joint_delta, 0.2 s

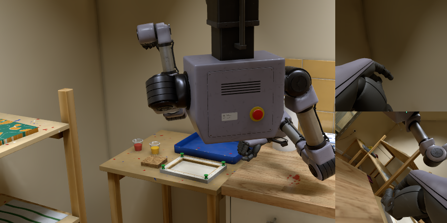R joints -6 23 122 93 -97 -74, 310 -138 83, -3 51 -86, -25 83 50, 0, tips 35 65 102, 22 42 64, 5 40 64, -11 37 59, -27 36 54. L joints 59 -16 115 -4 -103 24, 606 146 530, 50 -43 -75, -86 -24 -44, 59, tips 15 4 124, 25 -97 125, 5 -43 74, -11 -40 66, -27 -38 60. Torso joints 591. Base. Camera -1386 432 837, 95 -15 -29, -17 -98 -4

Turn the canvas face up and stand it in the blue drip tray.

R500499500499499500500t500500500i500500499m500501500r500500500l500500500 L499501502501500501501t500500500i500500500m500500500r500500500l500500500 B502500485
